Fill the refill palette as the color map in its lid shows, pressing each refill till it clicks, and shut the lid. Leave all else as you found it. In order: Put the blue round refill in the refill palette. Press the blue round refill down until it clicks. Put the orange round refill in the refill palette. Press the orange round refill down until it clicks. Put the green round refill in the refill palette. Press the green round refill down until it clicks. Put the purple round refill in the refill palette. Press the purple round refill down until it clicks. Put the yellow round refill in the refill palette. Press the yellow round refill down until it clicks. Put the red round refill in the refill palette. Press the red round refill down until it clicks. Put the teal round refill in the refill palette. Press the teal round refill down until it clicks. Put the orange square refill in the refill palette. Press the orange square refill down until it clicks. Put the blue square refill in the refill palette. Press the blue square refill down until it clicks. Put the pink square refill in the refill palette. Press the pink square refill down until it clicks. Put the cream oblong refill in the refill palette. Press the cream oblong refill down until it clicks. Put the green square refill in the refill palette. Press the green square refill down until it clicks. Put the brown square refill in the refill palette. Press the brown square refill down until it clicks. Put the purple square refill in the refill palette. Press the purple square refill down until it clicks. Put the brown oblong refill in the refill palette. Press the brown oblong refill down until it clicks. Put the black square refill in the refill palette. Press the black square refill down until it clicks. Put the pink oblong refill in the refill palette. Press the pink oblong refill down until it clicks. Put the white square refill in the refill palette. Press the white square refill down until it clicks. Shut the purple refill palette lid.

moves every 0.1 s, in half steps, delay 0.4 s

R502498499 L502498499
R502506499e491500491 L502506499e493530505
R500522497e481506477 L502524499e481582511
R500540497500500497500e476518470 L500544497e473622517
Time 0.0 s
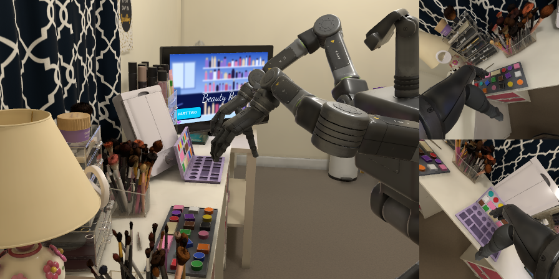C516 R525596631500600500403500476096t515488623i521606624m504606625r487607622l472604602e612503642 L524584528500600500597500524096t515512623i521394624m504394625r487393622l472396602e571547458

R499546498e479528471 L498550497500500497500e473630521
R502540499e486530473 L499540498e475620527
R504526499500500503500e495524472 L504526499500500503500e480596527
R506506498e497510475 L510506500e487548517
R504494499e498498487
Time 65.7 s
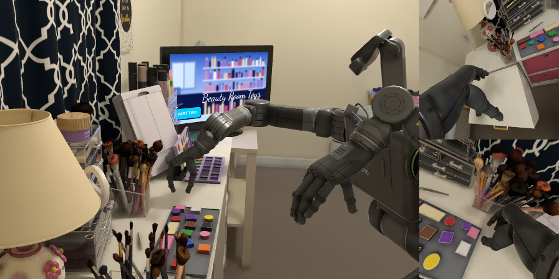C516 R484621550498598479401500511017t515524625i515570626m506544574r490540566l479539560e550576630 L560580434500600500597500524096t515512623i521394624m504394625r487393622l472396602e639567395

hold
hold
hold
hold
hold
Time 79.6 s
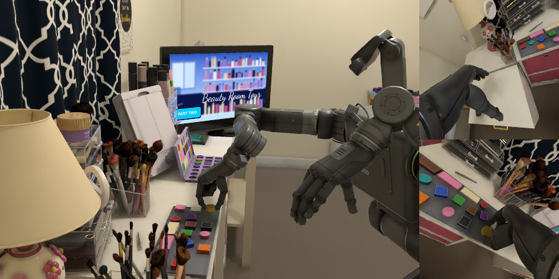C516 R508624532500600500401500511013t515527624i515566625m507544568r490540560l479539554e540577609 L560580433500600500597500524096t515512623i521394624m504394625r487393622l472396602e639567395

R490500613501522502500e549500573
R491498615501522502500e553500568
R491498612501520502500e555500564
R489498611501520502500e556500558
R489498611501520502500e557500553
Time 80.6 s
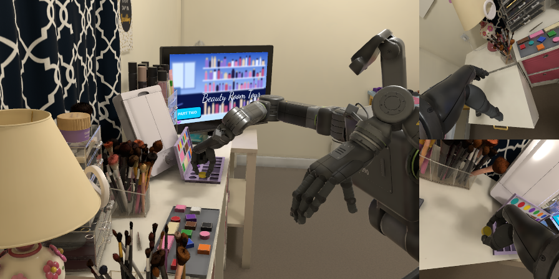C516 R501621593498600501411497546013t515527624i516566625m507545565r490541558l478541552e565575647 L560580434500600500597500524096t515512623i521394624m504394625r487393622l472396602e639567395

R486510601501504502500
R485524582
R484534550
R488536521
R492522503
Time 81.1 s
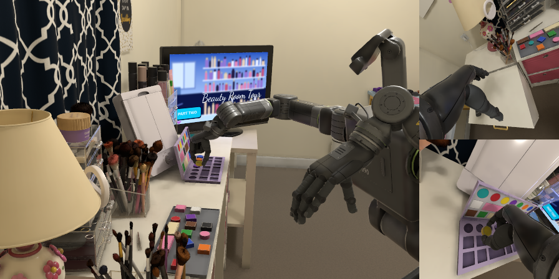C516 R497621623497600502418496558013t515527624i516566625m507545565r490541558l478541552e580575657 L560580434500600500597500524096t515512623i521394624m504394625r487393622l472396602e639567395

R499506498
hold
hold
hold
hold
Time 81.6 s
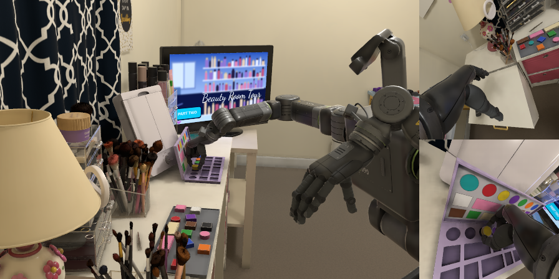C516 R494629632497600502418496558013t515527624i516566625m507545565r490541558l478541552e583576659 L560580434500600500597500524096t515512623i521394624m504394625r487393622l472396602e639567395

hold
R502496496
hold
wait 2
R503500500
R503504500
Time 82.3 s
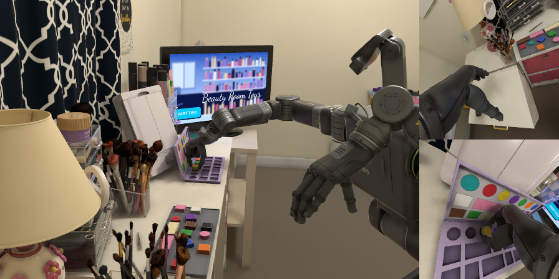C516 R494629631497600502419496558013t515527624i516566625m507545565r490541558l478541552e583576659 L560580434500600500597500524096t515512623i521394624m504394625r487393622l472396602e639567395

R503504500
R502502499t501505499i500495499r500501499
Rt500502500i500498500r500501500
R503500500t500499500i500501500r500499500
Rt500499500r500499500
Rt500498500i500502500
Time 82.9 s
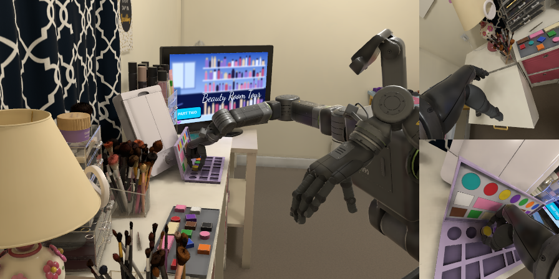C516 R494630631497600502419496558013t515527624i516566625m507545565r490541558l478541552e583576659 L560580434500600500597500524096t515512623i521394624m504394625r487393622l472396602e639567395

Rt500498500
hold
Ri500501500m500499502r500500502l500500502
Rm500499505l500498503
Ri500501500m500500506r500501504l501498503
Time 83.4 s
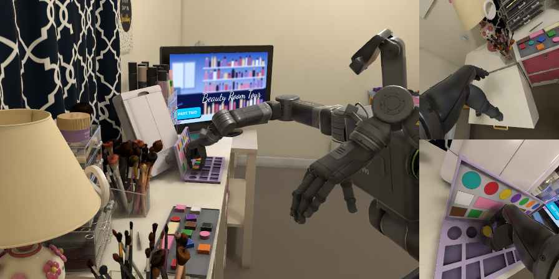C516 R494631631497600502419496558016t515525624i515568625m507545565r490541558l478541552e583576659 L560580434500600500597500524096t515512623i521394624m504394625r487393622l472396602e639567395

Rm500500506r500500504l501499503
Rm500499504l501499503
Rm500500503r500500502l500500502
R500496500r500500502l500500502
R500484500r500500502
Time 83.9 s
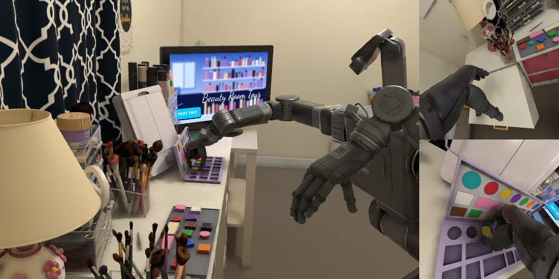C516 R494631631497600502419496558018t515524624i515570626m507544569r490541560l478539555e583576659 L560580434500600500597500524096t515512623i521394624m504394625r487393622l472396602e639567395

R503474498
R516478488498500497500r500499501l500500501
R528492480494500492500r500499501
R524504483
R515512490
R509522496
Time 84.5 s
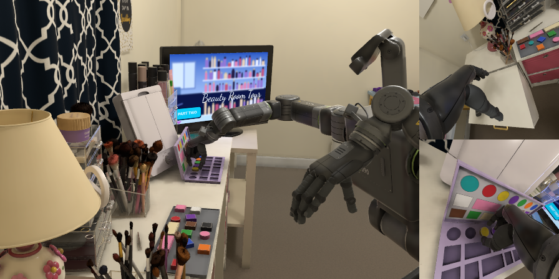C516 R494629632497600502419496558018t515524624i515570626m507544574r490541565l479539559e583576659 L560580434500600500597500524096t515512623i521394624m504394625r487393622l472396602e639567395

R506526501
R506528501
R507532503i499501500
hold
hold
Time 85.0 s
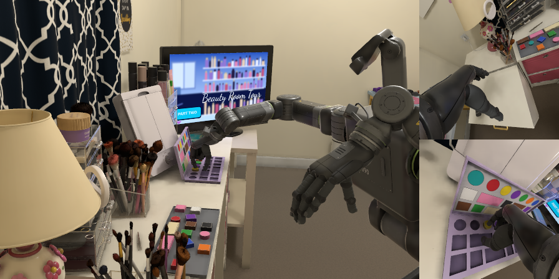C516 R498629628500600500419500558018t515524624i515570625m507544574r490540566l478539560e584576659 L560580434500600500597500524096t515512623i521394624m504394625r487393622l472396602e639567395

R507530503i500501501
hold
R507526503i500502502
R506510501
R502488496t500496500i500506502
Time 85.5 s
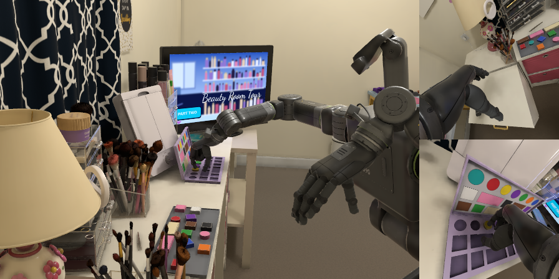C516 R498630628497600501419497558018t515524624i515569624m507544574r490540566l478539560e585576659 L561580433500600500597500524096t515512623i521394624m504394625r487393622l472396602e639567395

R496462483t500495500i500506501
R492442464e472484488
R490454431499494498500i500500499e454486476
R484476401500488500500
R480494386500482500500
R480498386500480500500
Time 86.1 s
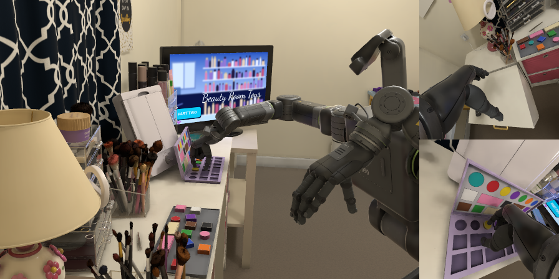C516 R498627627500600500419500558023t515521624i515575626m507544574r490540566l478539560e584576659 L560580434500600500597500524096t515512623i521394624m504394625r487393622l472396602e639567395

R483498387500478500500
R483498387500478500500
R481498388500478500500e439496443
R481498388498476501500e443494437
R483496390498478501500e446498435
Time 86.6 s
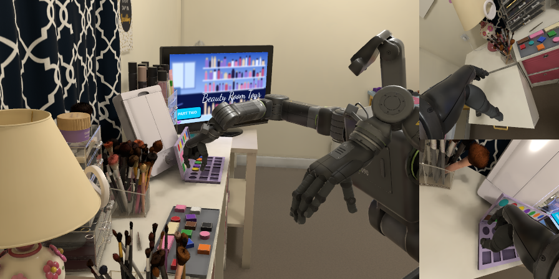C516 R494621602500600500412500548025t515519624i515575625m507544574r490540566l478539560e569575650 L560580434500600500597500524096t515512623i521394624m504394625r487393622l472396602e638567395

R483498390498478501500e447502430
R481500388500478500500e450502423
R480498389500478500500e456500421
R481496388498482501500e458500414
R483500390498488501500e462502409
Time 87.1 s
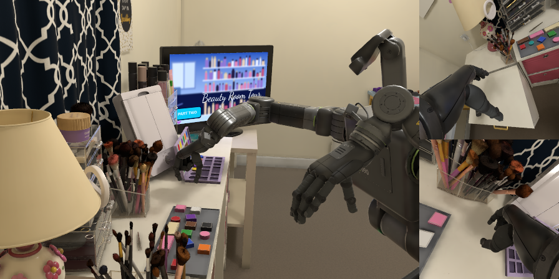C516 R489621572500600500404500529025t515519624i515575625m507544574r490540566l478539560e553574634 L560580434500600500597500524096t515512623i521394624m504394625r487393622l472396602e639567395

R482502392e466502404
R484508401e474504405
R490522434
R497530468
R500524493
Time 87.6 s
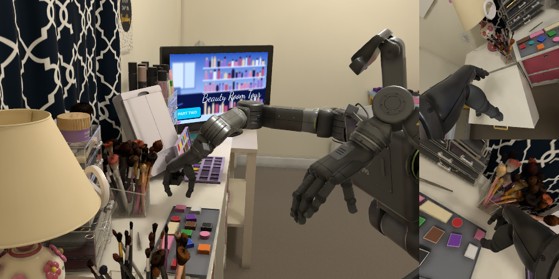C516 R484621542501600500401501512025t515519624i515575625m507544574r490540566l478539560e541574612 L560580434500600500597500524096t515512623i521394624m504394625r487393622l472396602e639567395

hold
hold
hold
hold
hold
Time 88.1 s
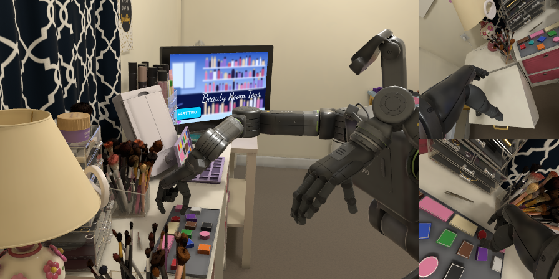C516 R481626526501600500401501512025t515519624i515575625m507544574r490540566l478539560e537577597 L560580434500600500597500524096t515512623i521394624m504394625r487393622l472396602e639567395

R501500504
hold
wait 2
R501508502t500497500i500503500
R501518502
R503522500i500502500
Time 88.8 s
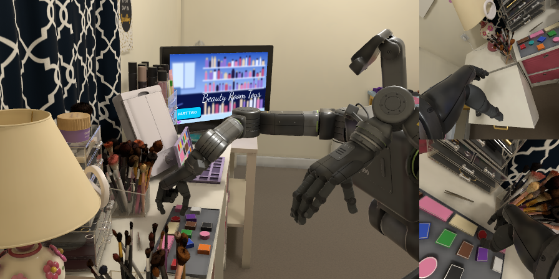C516 R481627526500600500401500512025t515519624i515575625m507544574r490540566l478539560e537577597 L560580434500600500597500524096t515512623i521394624m504394625r487393622l472396602e639567395

R501516502t500504500i500497500
R501510502500498500500t500510500i500491500
Rt500512500i500488500
R502500503t500501500i500498500
Rt500506499i500494499m500500499r500500498l501500498
Rt500501499i500497499m499500500r500501500l501500500
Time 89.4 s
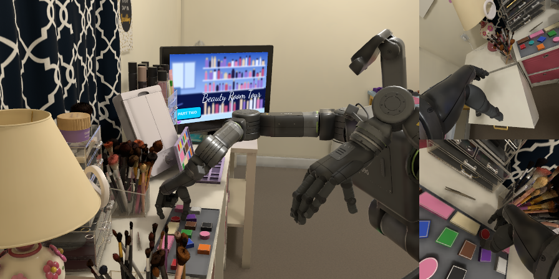C516 R481631526500600500401500512029t515517624i515577625m507544574r490540566l478539560e537579597 L560580434500600500597500524096t515512623i521394624m504394625r487393622l472396602e639567395

Rt501506499i501492499m500500499r500500499l500500499
R501494502t501506499i501492499m500500497r500500497l500500497
R501476502l501500497
R503458508t500507499m500500497r500500497
R506448533m500500497r500500497l501501498
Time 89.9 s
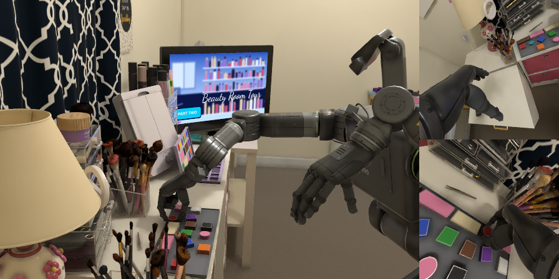C516 R481632526500600500401500511014t515527624i515567625m506544573r490540565l479539559e537580597 L560580434500600500597500524096t515512623i521394624m504394625r487393622l472396602e639567395

R511452563m500500497l500500498e511472556
R514466588m500500497r500500497l500500498
R517486603498500501500
R518498608i501493498m500500497r500501498l500501499
R518500608501500502500
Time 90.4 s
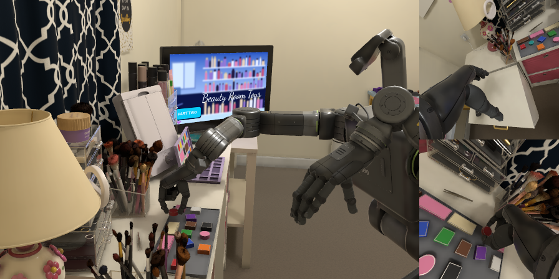C516 R481625529500600500401500511013t515527624i515566626m507544569r490540561l479539556e538577600 L560580433500600500597500524096t515512623i521394624m504394625r487393622l472396602e639567395

R519498606e548496584
R519498606501498502500r499501499l500501499e556494585
R518498605e560498580
R518500608e563502575
R517498606501500502500e570502570
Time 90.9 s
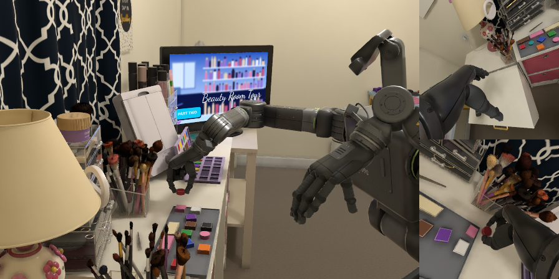C516 R485621554499600500401499511013t515527624i516566625m507544565r490541558l479540553e546575624 L560580434500600500597500524096t515512623i521394624m504394625r487393622l472396602e639567395

R518498605e573500564
R518498605
R519500606500500500500
R518498605
R517500603
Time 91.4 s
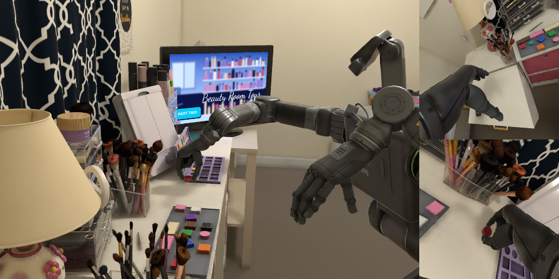C516 R490621583497600500401497510013t515527624i516566625m507544564r490542557l478541552e563575645 L560580434500600500597500524096t515512623i521394624m504394625r487393622l472396602e639567395

R510512593501500502500
R505526575
R498536546
R493534517
R494520502
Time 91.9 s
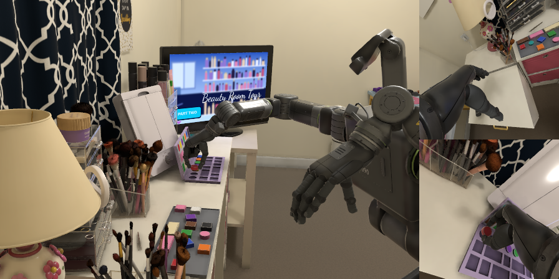C516 R494621608497600500401497510013t515527624i516565625m507544564r490542557l478541552e582575658 L560580434500600500597500524096t515512623i521394624m504394625r487393622l472396602e639567395

hold
hold
hold
hold
hold
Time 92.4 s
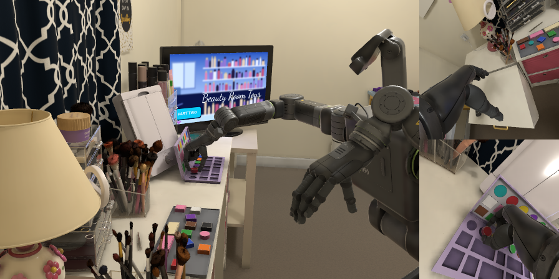C516 R493629622496600501401496510013t515527624i516565625m507544564r490542557l478541552e587576660 L560580434500600500597500524096t515512623i521394624m504394625r487393622l472396602e639567395

R502496496
hold
hold
hold
R502500499
R502504499
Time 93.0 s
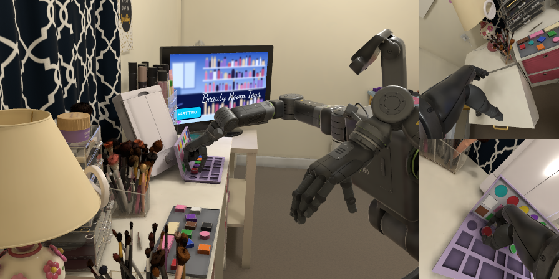C516 R493629622496600501401496510013t515527624i516565625m507544564r490542557l478541552e587576660 L560580434500600500597500524096t515512623i521394624m504394625r487393622l472396602e639567395

R502504499t501507498i500493498r500501500
R502502499t501505499i500495499
R503500500t500502500i500498500r500500499
R503500500t500499500i501501500r500499500
Rt500499500i501501500
Rt500498500i500502500
